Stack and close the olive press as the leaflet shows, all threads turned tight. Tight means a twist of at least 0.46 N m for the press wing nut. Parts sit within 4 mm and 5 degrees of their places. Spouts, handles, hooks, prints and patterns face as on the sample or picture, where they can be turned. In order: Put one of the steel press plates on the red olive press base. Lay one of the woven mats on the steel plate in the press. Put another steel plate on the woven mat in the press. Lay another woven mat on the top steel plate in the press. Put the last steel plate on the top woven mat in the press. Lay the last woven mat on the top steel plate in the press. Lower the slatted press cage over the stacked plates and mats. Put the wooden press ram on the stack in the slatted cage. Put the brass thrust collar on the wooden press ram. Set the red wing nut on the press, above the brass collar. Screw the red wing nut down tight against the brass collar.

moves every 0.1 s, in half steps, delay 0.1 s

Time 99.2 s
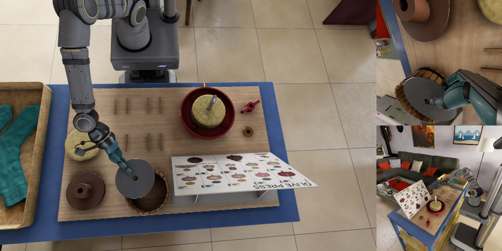C571 R468692272570500429500600500001t512532605i518546606m503545606e438619371

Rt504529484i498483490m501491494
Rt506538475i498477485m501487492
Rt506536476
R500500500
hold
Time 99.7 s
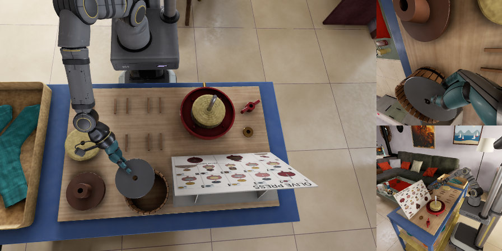C571 R468692272570500429500600500000t512535604i517544605m503545605e438619371

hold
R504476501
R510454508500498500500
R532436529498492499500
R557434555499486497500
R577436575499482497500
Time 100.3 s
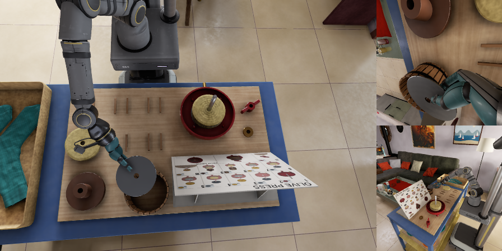C571 R471685275572500430500600500000t513535604i517545605m503545605e440616374

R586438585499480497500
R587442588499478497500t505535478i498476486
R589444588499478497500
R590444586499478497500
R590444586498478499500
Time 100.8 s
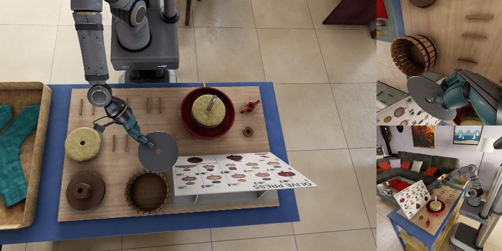C571 R490672294582499442501600499000t513535604i518545605m503545605e450603389

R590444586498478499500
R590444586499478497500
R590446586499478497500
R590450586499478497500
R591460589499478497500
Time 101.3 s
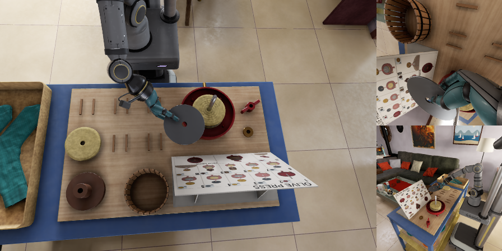C571 R509661313589498455502600499000t513535604i518545605m503545605e460597405

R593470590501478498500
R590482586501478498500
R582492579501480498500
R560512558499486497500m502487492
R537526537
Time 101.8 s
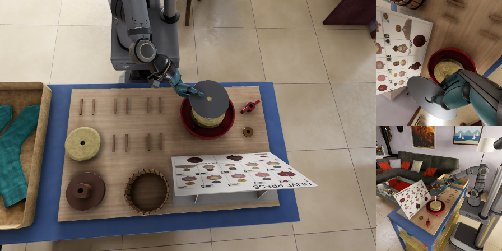C571 R526657330595497468503600499000t513535604i518545605m503545605e466597415

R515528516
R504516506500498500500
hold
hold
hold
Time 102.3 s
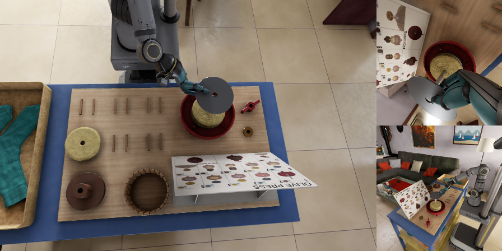C571 R530661334595497470503600499000t513535604i518545605m503544604e466597416

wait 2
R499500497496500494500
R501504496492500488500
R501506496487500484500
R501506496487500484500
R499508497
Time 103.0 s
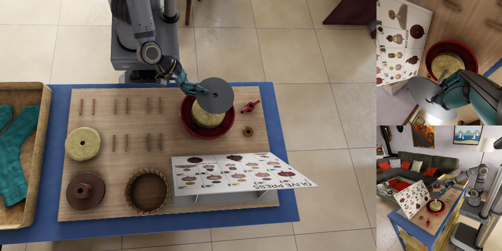C571 R530662333595490470509599494000t513535604i518545605m503544604e465597413

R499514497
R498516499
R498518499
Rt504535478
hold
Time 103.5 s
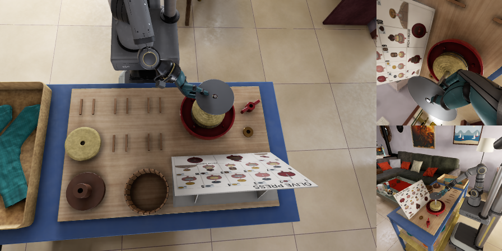C571 R530665333595486471512599491000t513535604i518545605m503544604e464597410

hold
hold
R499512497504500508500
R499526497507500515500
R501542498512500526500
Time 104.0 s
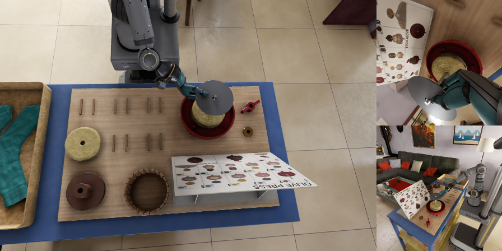C571 R530667333595490471508599493000t513535604i518544605m503544604e464597409

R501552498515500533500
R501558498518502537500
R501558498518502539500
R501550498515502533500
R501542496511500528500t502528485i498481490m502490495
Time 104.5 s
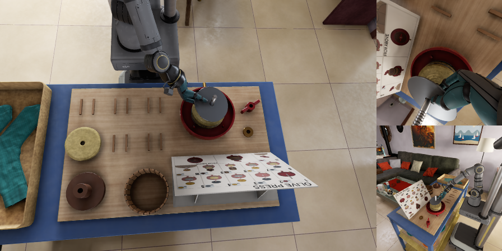C571 R531680333594518471483598505000t512535604i518545605m503544604e463598403

R500524496506500517500t500510496i499493497m501497498
R499510497t500499500i500501500m499500500
R499498497t500499500i500502500m498501500
R500494500t500498500i500502500m499501500
R501492498t500498500m499502500
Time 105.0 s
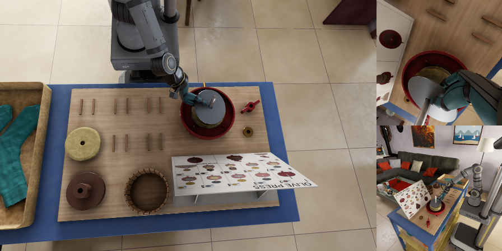C571 R531683333592526471475597507002t512533604i518549606m503547605e463598400

R501494498501500503500t500494500i500504499m499505499
R496496500505500510500t500493500i500505499m500506499
R490500505509500522500i500505499m501506499
R485504507511500534500i500504500
R482504508514500543500m501501500
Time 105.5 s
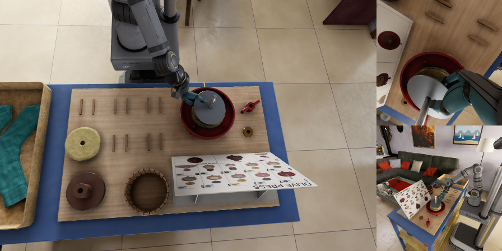C571 R530683333589536473466593511019t512526604i518557605m503557605e464598401

R478506507514500548500i500499500m501499500
R478506507516502549500m501498500
R477508504516502550500i500497499
R477508504514502548500m501497499
R475510504513500545500i500497499m500497499
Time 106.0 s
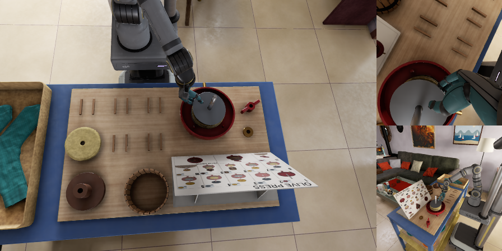C571 R525686335571566478437575520018t512525604i518556605m504556605e466599397

R475510506511500538500i500497500m500497500
R479508505m500497500
R489504502504500512500
Rm499500500
hold
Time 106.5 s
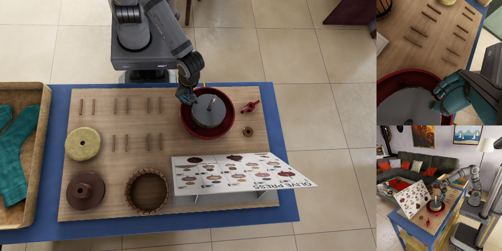C571 R522688336559579482425562523015t512525604i518553605m504553605e467601394

hold
R496482500503500510500
R491464501507500522500t500496500i500504500m500504500
R477448498509498533500t500491500i500509500m500509500
R460446492511496538500t500486500i500514500m500514500
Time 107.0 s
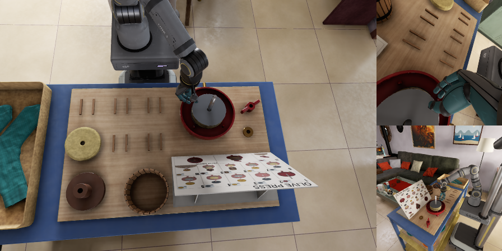C571 R520684336551585484419553525023t512522604i518557605m503557605e468601393

R427466477510490536500t500483500i500517500m500517500
R399492463509484529500t500485500i500515500m500515500
R377514452505480521500e476502491
R369522450504478518500e471500492
R367524451503476516500
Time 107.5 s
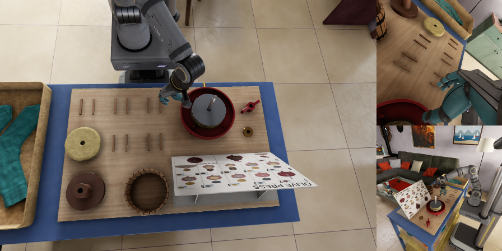C571 R503681330535593492409536519059t512504605i518576605m503576605e468602391

R367524451500476517500
R367526451500478517500
R369526452498478516500
R369526452498478516500
R369524452498478518500
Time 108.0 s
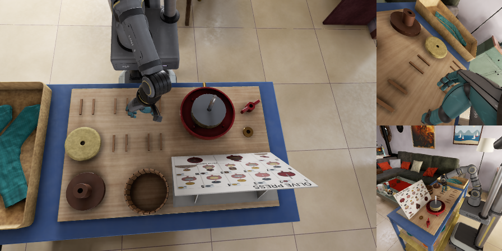C571 R475687320525597498403525504061t512503604i518576605m503576605e462602389

R369524452498478518500
R369524450498478518500
R369526452498478516500
R369526452498476518500
R369526452498476518500e464522470
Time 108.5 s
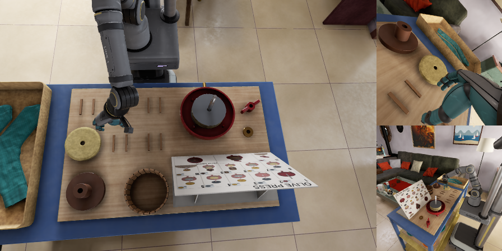C571 R445692309512599500402511486061t512503604i518576605m503576605e456605383

R369524450498478518500
R369524450498478516500
R375524452496478516500
R391522460497482514500
R416516469496486511500
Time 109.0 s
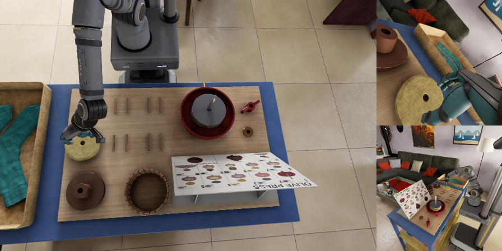C571 R420697300501600500404501471061t512503604i518576605m503576605e450609378

R447510481497492508500
hold
hold
hold
hold
hold
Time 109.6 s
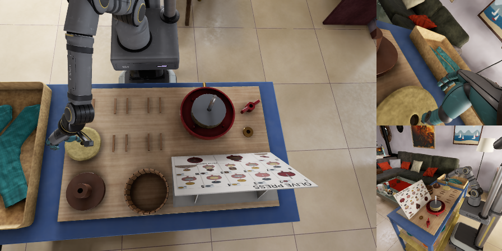C571 R412699296497600499406496467061t512503604i518576605m503576605e447612375

hold
R503500499
hold
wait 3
R499514497
R499528497
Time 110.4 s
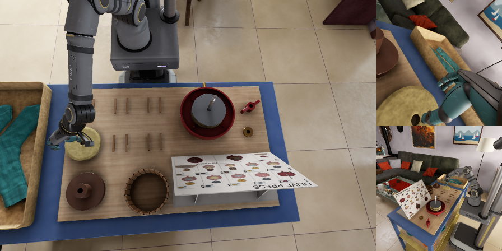C571 R412699296497600499406496467061t512503604i518576605m503576605e447613375

R499538497
R500538500
R500538500
R500534500
R500524500
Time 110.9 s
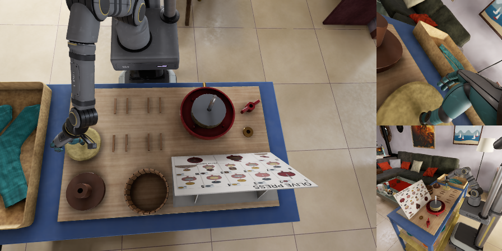C571 R412707296497600499406496467061t512503604i518576605m503576605e447615372

hold
hold
Rt500503500i500496500m500497500
Rt500506500i500494500m500495500
Ri500494500
Rt500501500i500498500m501500500
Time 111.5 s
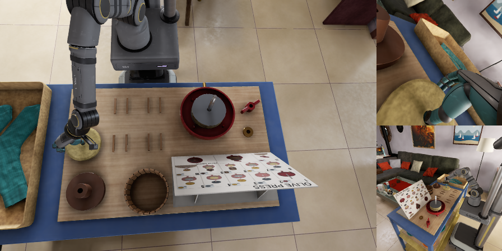C571 R412709296497600499406496467054t512506604i518572605m503573605e447616370

Rt501504500i500496500m500499500
Rt501509500i500494500m500498500
R498496499t501511500i500492500m500497500
R498480499
R498460499t500511499i499491500m500496500
R500446500
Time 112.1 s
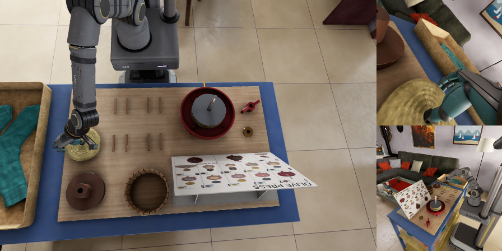C571 R412708296497600499406496467051t513508605i518571605m503572605e447616371

R500444500
R500460500
R500478500
hold
hold
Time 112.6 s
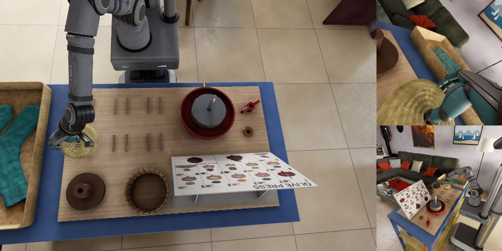C571 R412699296497600499406496467050t512508605i518570605m503571605e447613374

hold
R520490486500494500500e496500500
R543480469500486500500
R576464449501478498500
R596456437501474498500
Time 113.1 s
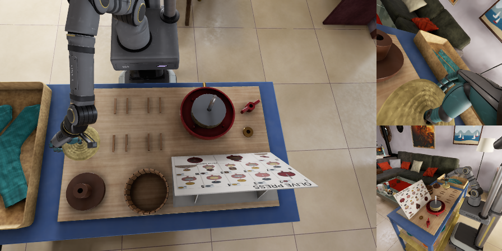C571 R417696292497600499408496461050t512508605i518570605m503571605e448613374

R610448427499470497500
R615448425498468499500
R616446423498468499500
R618448424500468500500
R616454421500468500500
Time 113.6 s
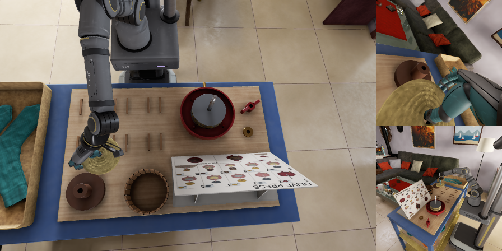C571 R441685277498600498419497442050t512508605i518570605m503571605e453615370

R618464422500468500500
R613482424498468499500
R604498432499472497500
R579516448499478497500
R551528466498486499500
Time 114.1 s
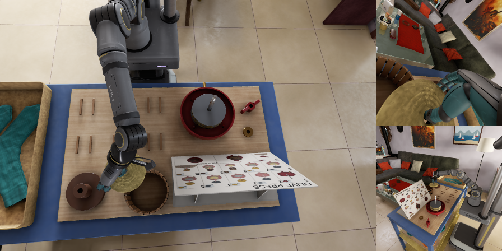C571 R462681263499600498432497427050t512508605i518570605m503571605e460624362

R526534482
R509536493
R503526499
hold
hold
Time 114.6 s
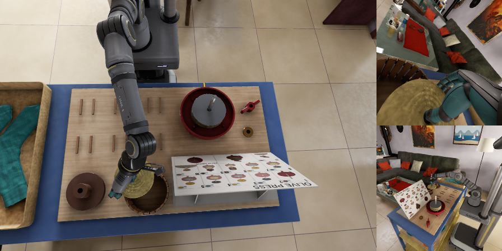C571 R467688260499600497435497424050t512508605i518570605m503571605e463630358

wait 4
R497500501
hold
hold
hold
Rt501509500i500494500m500498500
Rt500503500i500498500m500499500
Rt500499500i500501500m500501500
Rt500499500i500501500
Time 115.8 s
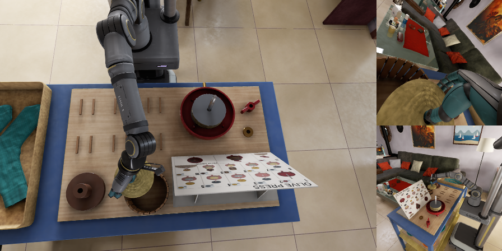C571 R467688260499600497435497424052t512507605i518571605m503571606e463630358

Rt500498500i500502500m500502500
Rt500498500i500502500m500503500
R498500499t500496500i500504500m500505500
hold
Rm500502500
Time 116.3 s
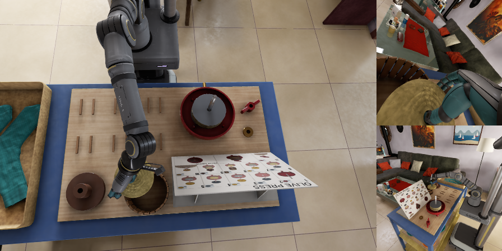C571 R467688260499600497435497424061t512503605i518576606m503577606e463630358

hold
Rt501500500
hold
R499496502
R497482501501500498500
R497466503501502496500
R492466505503512486500
R485476512505522476500t500502500i500498500m500497500
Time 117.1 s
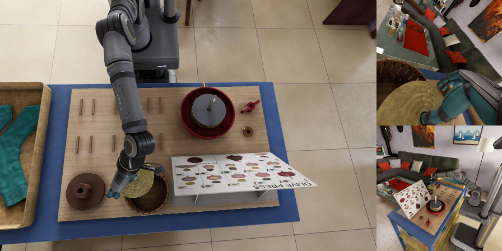C571 R467685260500600497434498424061t513502605i518576606m503577606e462629359

R479488518507536464500t500508500i500493500m500492500
R473494522507542458500t500512500i500489500m500488500
R472498524507548452500t500511500i500489500m500488500e459502502
R471500526508548450500t500501500i500499500m500499500e454498504
R469500525510550450500t500507499i500495499m500497499e453500506
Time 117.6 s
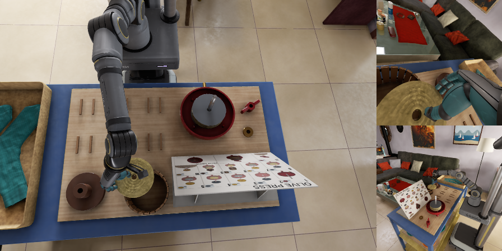C571 R463683264526596498419521445039t513513605i518565606m503564606e458629359

R471498526510548450500t500502500i500496500m500497500e454496509
R471500526510550450500t500504500i500496500
R473502528508550450500t500505500i500497500m500498500
R477506528508550450500t501514497i500491498m500495498
R482510525508548450500t499500500i500500499m500499500
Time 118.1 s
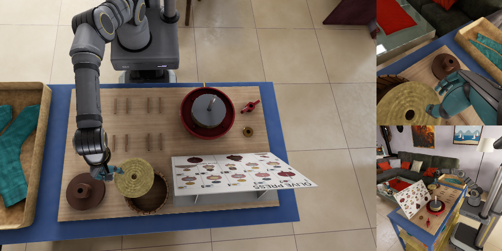C571 R458683270559579487420556480026t513521604i518559605m503561605e446627362

R487518525510548450500t500496500i500503500m500501500
R491524524510548450500i500505501
R495526524510548450500
R497526525508548450500
R500526523504548448500
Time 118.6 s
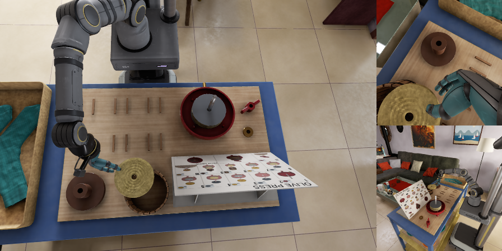C571 R457687274576556467444582509032t513517604i518561605m503561605e437625367

R502526522500546449500
R512520519487542448500
R518516515476538449500e439496550
R523512513469536452500e432508552
R524510509469532457500e428524546
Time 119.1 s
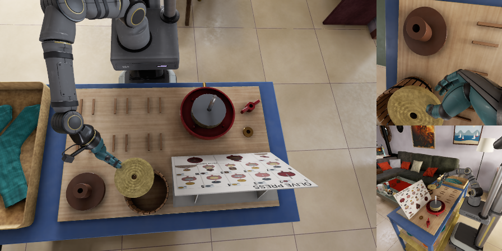C571 R460690277577522440482598512032t513517604i518561605m503561605e425624376

R525506501474526467500
R526502493479520475500
R528502481488512485500
R529502474t500502500i500498500m500498500
R522500480t500504500i500495500m500495500
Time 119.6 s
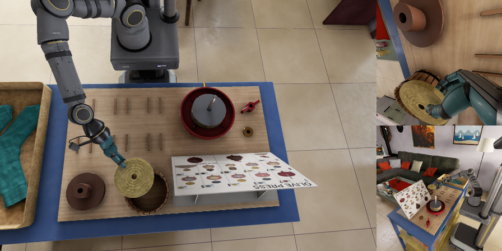C571 R465690275570500429500600500031t513518604i518561605m503561605e418629378

hold
R503500497t500503500i500495500m500495500
Rt500503500i500495500m500495500
Ri500495500m500495500
Rt500503500i500495500m500495500
